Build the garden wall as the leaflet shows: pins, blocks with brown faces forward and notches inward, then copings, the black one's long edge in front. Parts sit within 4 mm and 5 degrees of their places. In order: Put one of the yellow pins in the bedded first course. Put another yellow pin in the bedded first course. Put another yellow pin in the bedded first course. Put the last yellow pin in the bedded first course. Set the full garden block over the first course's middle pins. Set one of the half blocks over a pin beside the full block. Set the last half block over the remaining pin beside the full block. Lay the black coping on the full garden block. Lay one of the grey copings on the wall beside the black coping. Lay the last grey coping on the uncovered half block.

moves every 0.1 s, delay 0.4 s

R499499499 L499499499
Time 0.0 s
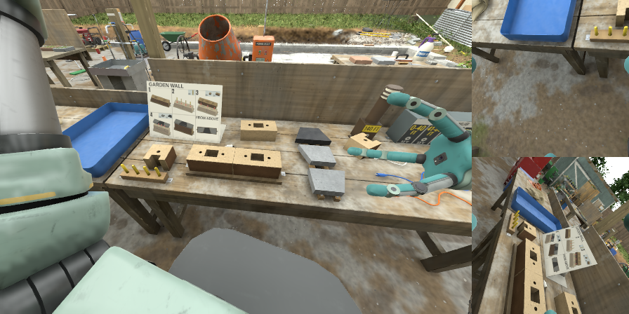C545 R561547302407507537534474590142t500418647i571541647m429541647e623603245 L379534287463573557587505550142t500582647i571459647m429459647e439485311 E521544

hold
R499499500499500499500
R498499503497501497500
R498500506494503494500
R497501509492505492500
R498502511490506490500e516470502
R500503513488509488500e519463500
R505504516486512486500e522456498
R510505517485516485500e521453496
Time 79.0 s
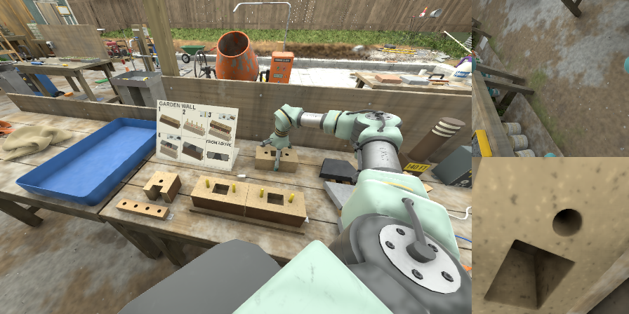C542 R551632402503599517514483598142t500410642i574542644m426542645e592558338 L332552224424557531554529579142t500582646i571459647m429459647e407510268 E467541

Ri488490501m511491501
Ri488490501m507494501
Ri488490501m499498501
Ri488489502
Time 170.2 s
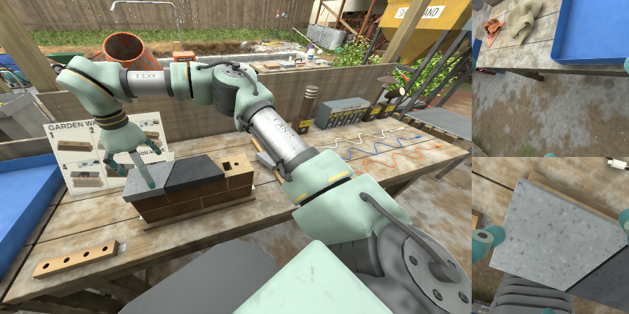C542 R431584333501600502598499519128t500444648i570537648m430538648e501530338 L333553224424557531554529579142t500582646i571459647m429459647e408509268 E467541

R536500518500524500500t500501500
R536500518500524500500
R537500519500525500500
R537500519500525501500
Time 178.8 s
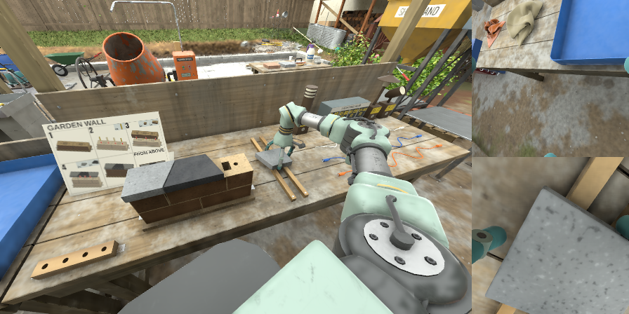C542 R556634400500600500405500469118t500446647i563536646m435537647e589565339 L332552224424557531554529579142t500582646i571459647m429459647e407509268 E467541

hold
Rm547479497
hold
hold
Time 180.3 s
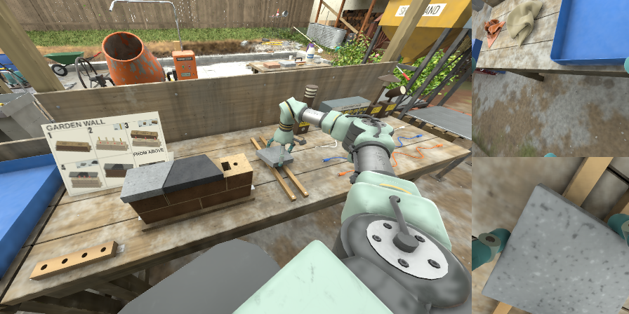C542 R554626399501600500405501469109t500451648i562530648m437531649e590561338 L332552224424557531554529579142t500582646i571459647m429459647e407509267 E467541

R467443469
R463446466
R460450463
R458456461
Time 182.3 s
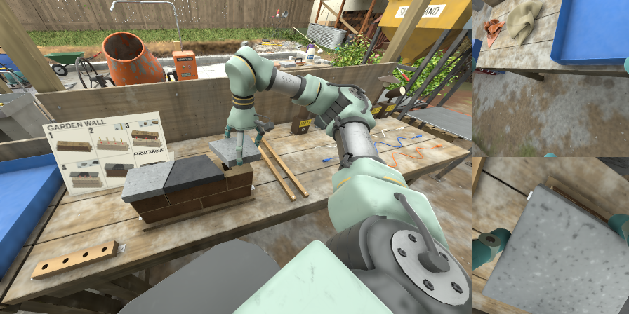C542 R506583355501600500405501469109t500451647i562531648m437532649e572545347 L333552224424557531554529579142t500582646i571459647m429459647e407509267 E467541

R496510496
R495514496
R495517497
R495518497t500519496i449482494m550482496
R496516497
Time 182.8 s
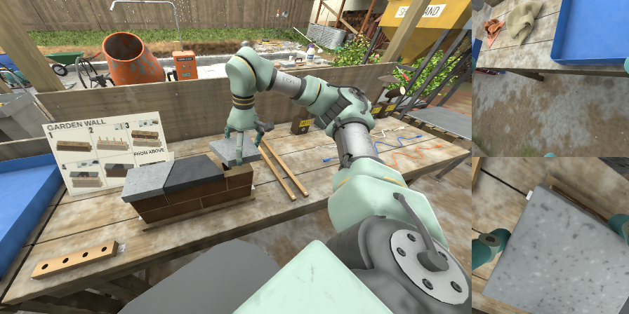C542 R505585355500600500405500469109t500451647i562531648m437532649e572547347 L333552224424557531554529579142t500582646i571459647m429459647e407509267 E467541

R497513497
R499508497
R499504498
R500501498
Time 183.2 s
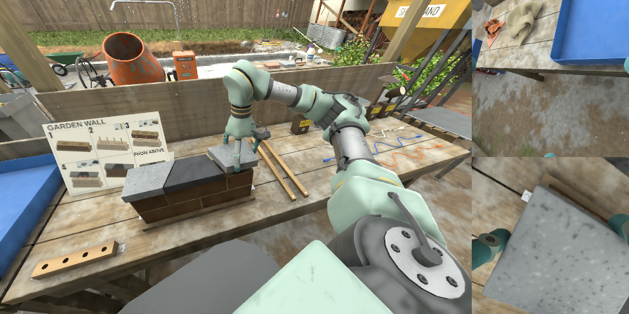C542 R504591355500600500405500469109t500451647i561531648m437532649e571551348 L333552224424557531554529579142t500582646i571459647m429459647e408509267 E467541

hold
hold
Rt500493501i480493503m518494504
Rt500488500i498499503m502499503
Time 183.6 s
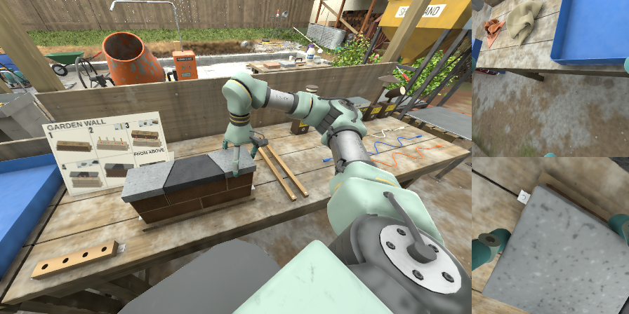C542 R503596354500600500405500469109t500451647i561531648m437532648e571554348 L333552224424557531554529579142t500582646i571459647m429459647e408509267 E467541

Rt500485500i494497504m506497504
Rt500492499i492497504m507498504
Rt500502500i494499504m505501503
Rt500507500i497502502m503504501
Rt500507500i502506500m497508498
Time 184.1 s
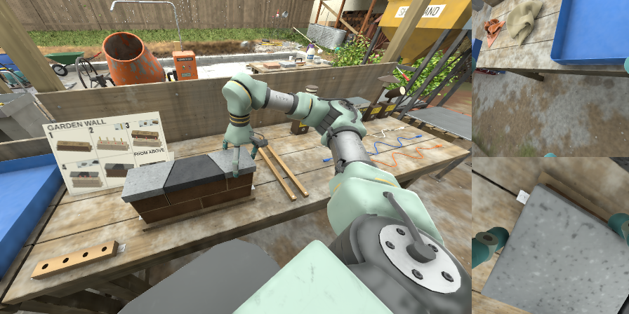C542 R503596354500600500405499469117t500443648i563531649m435531650e571554348 L333552224424557531554529579142t500582646i571459647m429459647e408509268 E467541

hold
hold
Ri513505493m494499497
Ri513502494m492497497
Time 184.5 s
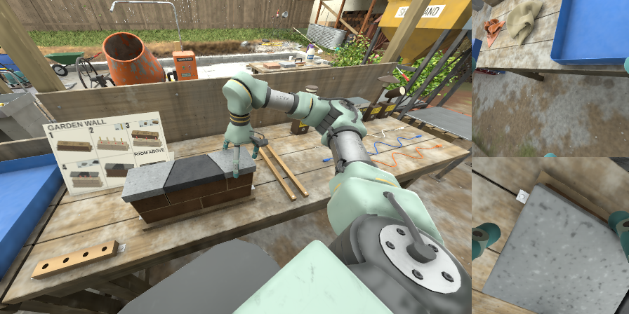C542 R503596355499600500405499469120t500443647i564532651m433534650e571554348 L332552224424557531554529579142t500582646i571459647m429459647e408509268 E467541

R500501498t500499500i511503494m496498498
Rt500496500i500502499m501502500
Rt500495500i495502502
Rt500487500i491501502m506502500
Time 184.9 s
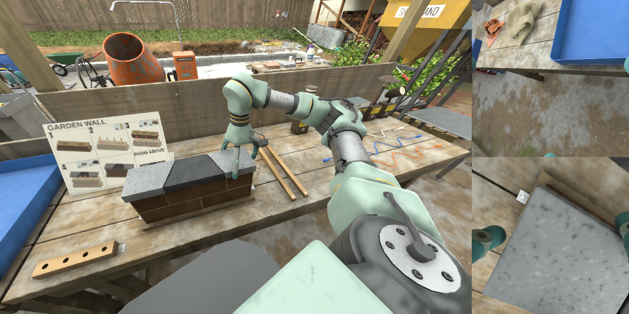C542 R503596354499600500405499469128t500445647i571537648m428538648e571554348 L332552224424557531554529579142t500582646i571459647m429459647e408509268 E467541

R500496499t500478500i496501502m502502500
R500492499
R500485499t500487499i501501500
R500479499
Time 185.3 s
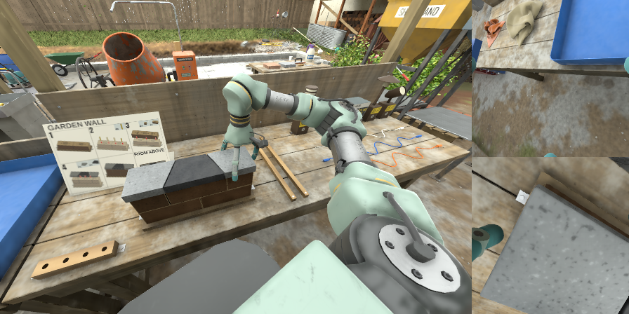C542 R503597354499600500405499469135t500442647i575540645m427539647e571555348 L332552224424557531554529579142t500582646i571459647m429459647e408509268 E467541

R501473500501500500500
R502469502503500501500
R506467506506501503500
R509467510509501506500
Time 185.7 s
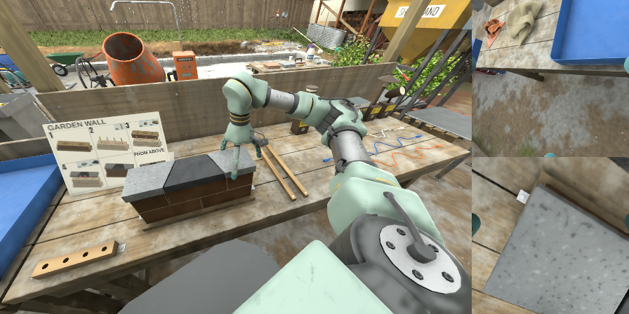C542 R503595354499600500405499469142t500420647i571541647m429541647e571553348 L332552224424557531554529579142t500582646i571459647m429459647e408509268 E467541

R513469516514500509500
R516470520517500511500
R518471524520500512500
R519471525520500513500
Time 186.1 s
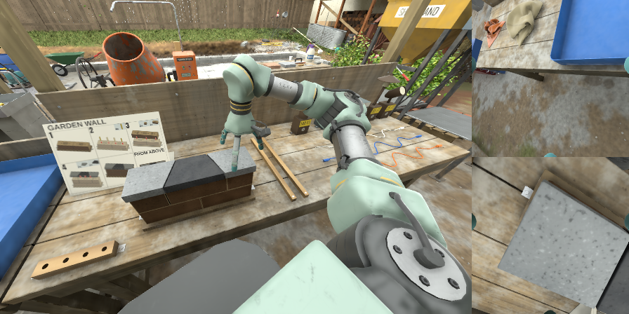C542 R504584356497600504405499469142t500418647i571541647m429541647e573547347 L333552224424557531554529579142t500582646i571459647m429459647e408509268 E467541

R519472525520500513500
R519472525520500513500
R518472524521500513500
R518472524521500513500
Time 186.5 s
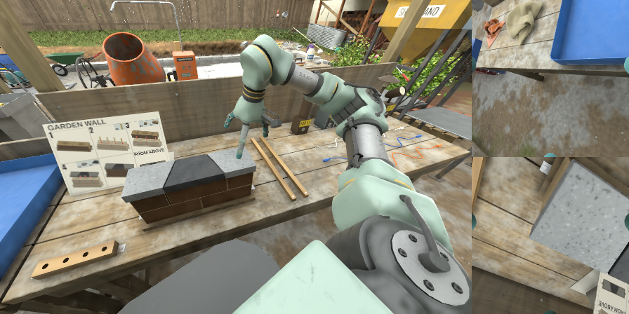C542 R508574364485596523405493469142t500418647i571541647m429541647e583545343 L332552224424557531554529579142t500582646i571459647m429459647e407509268 E467541

R518472524521500514500
R518472525520500513500
R517475523519500512500
R515478520517500511500
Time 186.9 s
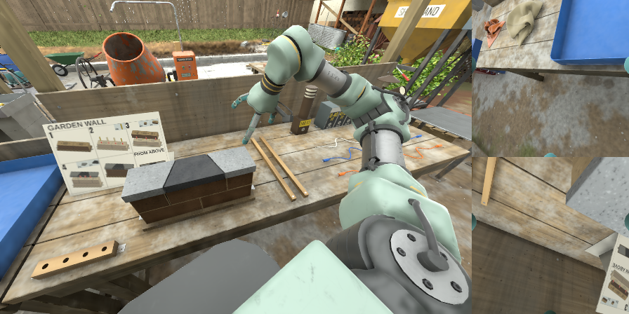C542 R514566372473587542407487466142t500418647i571541647m429541647e591547338 L332552224424557531554529579142t500582646i571459647m429459647e407509268 E467541

R511483514513500508500
R507487509509500506500
R503492504
hold
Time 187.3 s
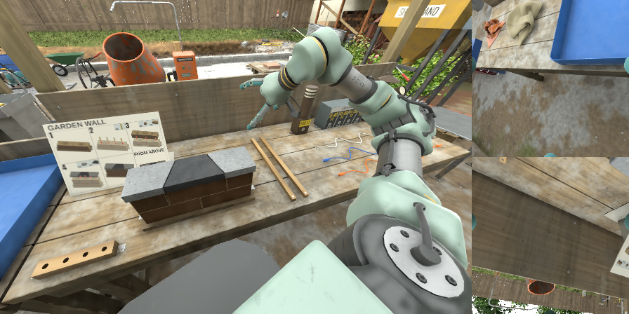C542 R519557381461569560409481462142t500418647i571541647m429541647e601551331 L332552225424557531554529579142t500582646i571459647m429459647e407510268 E467541

hold
hold
hold
hold
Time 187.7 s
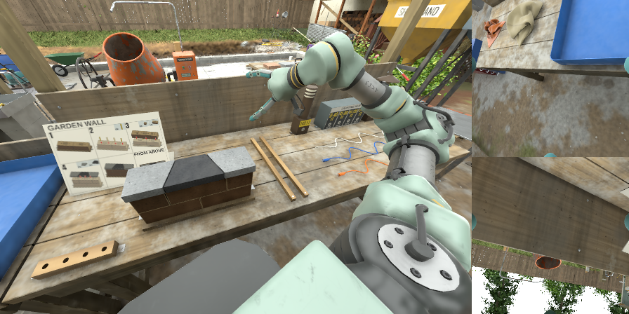C542 R522552386455558568411479460142t500418647i571541647m429541647e607552326 L332552225424557531554529579142t500582646i571459647m429459647e407510268 E467541

hold
hold
hold
hold
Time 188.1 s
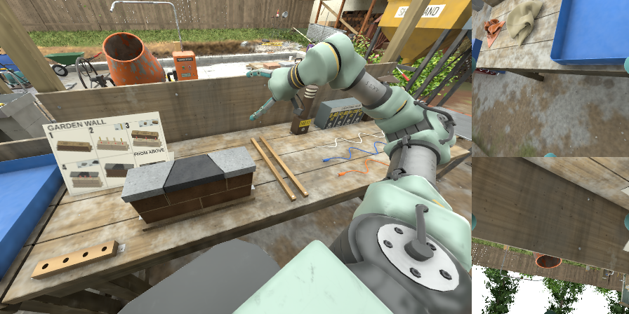C542 R522552386455558568411479460142t500418647i571541647m429541647e607552326 L332552225424557531554529579142t500582646i571459647m429459647e407510268 E467541

hold
hold
hold
hold
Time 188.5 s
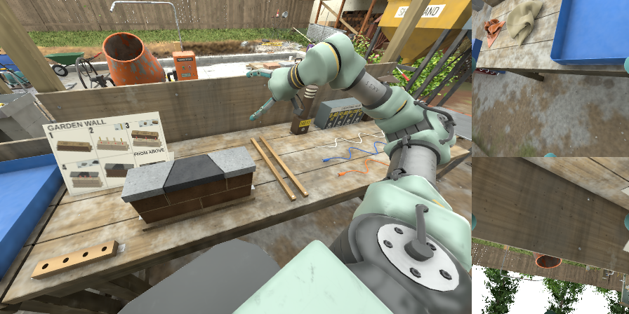C542 R522552386455558568411479460142t500418647i571541647m429541647e607552326 L332552225424557531554529579142t500582646i571459647m429459647e407510268 E467541

done
